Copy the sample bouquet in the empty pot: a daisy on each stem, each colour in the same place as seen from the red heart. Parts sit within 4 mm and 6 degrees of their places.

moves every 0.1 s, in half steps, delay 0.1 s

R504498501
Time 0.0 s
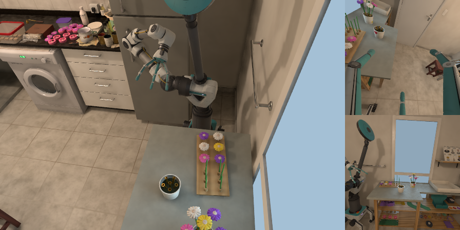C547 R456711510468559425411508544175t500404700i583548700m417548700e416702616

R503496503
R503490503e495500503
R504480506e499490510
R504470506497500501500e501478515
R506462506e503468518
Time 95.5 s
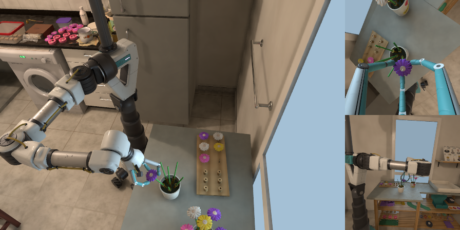C547 R464728378532594511405532503050t500469699i528516699m473515699e352663374

R505510504
R505510504
R505510504
R504512506
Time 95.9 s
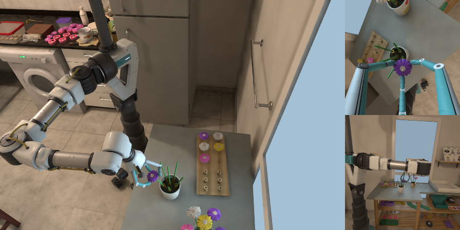C547 R465730379532594511405532503050t500469699i528516699m473515699e353663373

R504512506
R504512506
R504508506
R499498504
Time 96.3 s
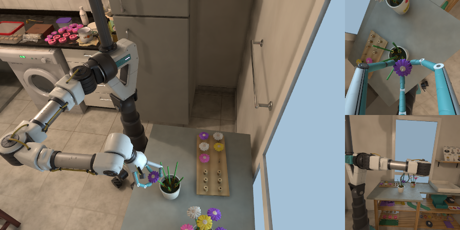C547 R466732379533594511405532503050t500469699i528516699m473515699e354664373

R499496502
hold
hold
hold
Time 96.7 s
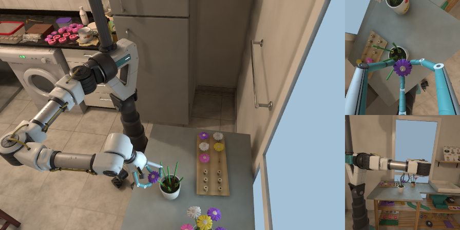C547 R465732379532594511405532503050t500469699i528516699m473515699e353664373

R501498504
Rt500510498i484491496m515493496
Rt500505499i493496498m507497498
R499496504t500499500i500501500m499500500
R499494504i501501500m499500500
Rt500498500i501500500m499500500
R497486503t500498500i502501500m499501500
R493476502t500496500i503502500m497502500
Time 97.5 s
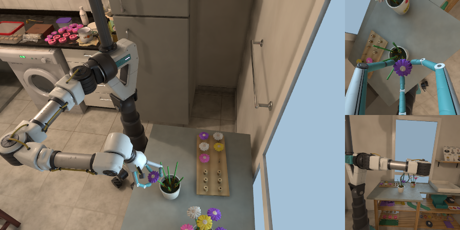C547 R465731379532594511405532503055t500467699i530518700m471517699e353663373

R491456503499502502500t500495500i504502500m495503500
R489440509499504502500t500496500
R503434528501506504500
R522440554501508504500
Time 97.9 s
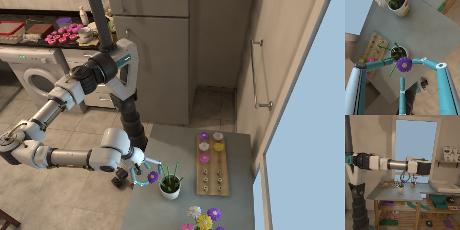C547 R464723380532594510405532505065t500462699i534520700m466519699e353662373

R547460581500512506500t500499500
R565480597499516508500
R575498605501518511500
R579508606501520511500e626488474
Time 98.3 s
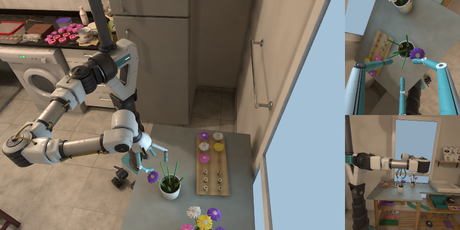C547 R473718394528596507405527513065t500461699i534520700m466519699e368660369

R581516606501522511500e634486483
R582522605500524513500
R580526602500526513500
R580532602500526513500
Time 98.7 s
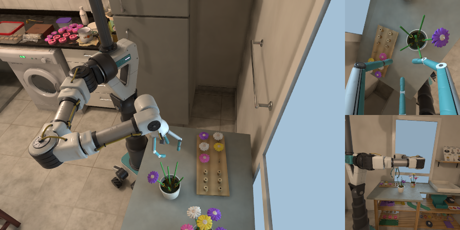C547 R487722412522598504406520526065t500461699i534520700m466519699e394658367

R579536599500526513500
R581538600500526513500
R580540598500526513500e640508542
R580542598500526513500e635512550
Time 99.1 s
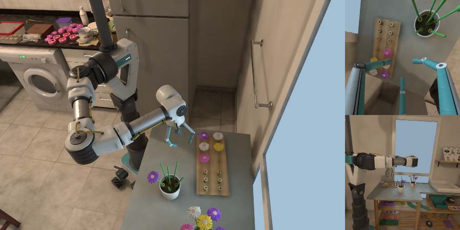C547 R500729428514599501410512541065t500461699i534520700m466519699e421659372

R578544595501526511500e626514558
R578548595501526511500
R577552593501524511500
R576556590501522509500
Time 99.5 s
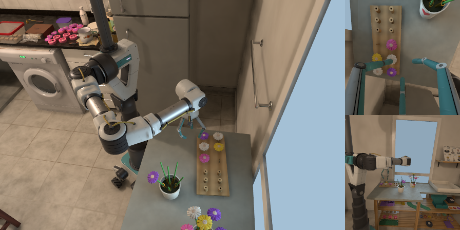C547 R512736442507600500415506553065t500461699i534520700m466519699e439661381

R573560587499518508500
R568562581500516506500
R555564569501512504500
R543560554501510503500
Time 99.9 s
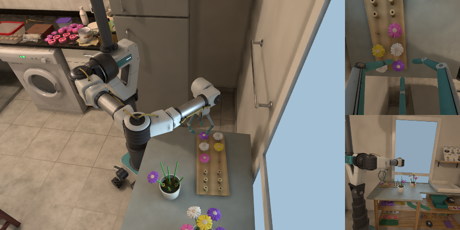C547 R524747457501600500422501562065t500461699i534520700m466519699e457667395

R527548534
R515536520500504500500
R506522508
R501510504
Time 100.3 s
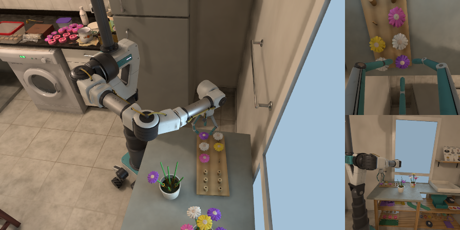C547 R529756463500600500424500565065t500461699i534520700m466519699e463673403

hold
hold
hold
R501508503
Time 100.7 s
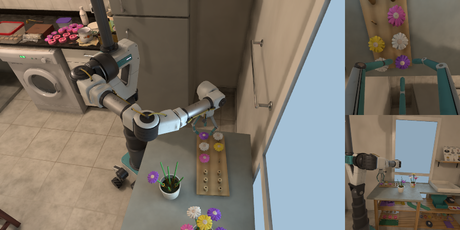C547 R529757463500600500424500565065t500461699i534520700m466519699e463673403

R501522503
R501540503
R499550502
R499546502
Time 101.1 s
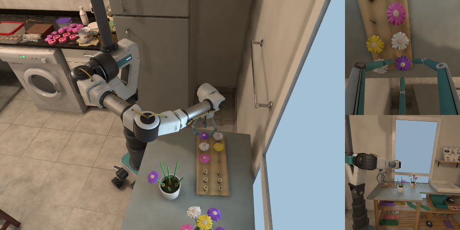C547 R529762463500600500424500565065t500461699i534520700m466519699e463676404

R499534502
hold
hold
hold
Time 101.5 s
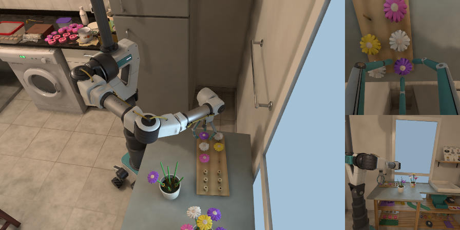C547 R529767463500600500424500565065t500461699i534520700m466519699e463679404

Rt500502500i498499500m502499500
Rt500504500i496498500m504498500
Ri496498500
Rt500504500i496497500m504498500
Rt500504500i496497500m504498500
Rt500504500i495497500m504498500
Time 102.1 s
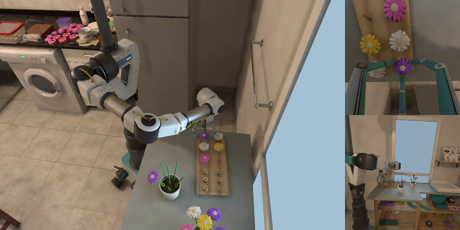C547 R529767463500600500424500565056t500465699i530517700m470517699e463679404

Rt500499501i499500500m504498501
Rt500502500i496498499m503498500
Rt500507498i490494497m509495497
Rt500512497i484491495m515491495
